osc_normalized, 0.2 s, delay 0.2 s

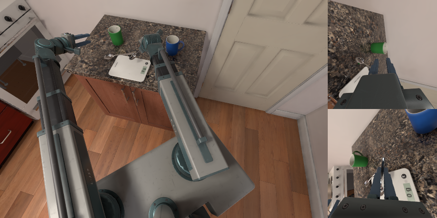R 695 -289 107, 72 -7 -69, -68 -29 -68, 7. L 835 -42 171, 54 -73 -42, 26 -33 91, 22. Camera 17 -33 714, 40 -24 -88, -50 -86 0

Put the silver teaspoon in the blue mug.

[-0.006, -0.201, 0.142, -0.314, -0.076, -0.080, 1.00, 0.000, 0.000, 0.000, 0.000, 0.000, 0.000, 0.45]
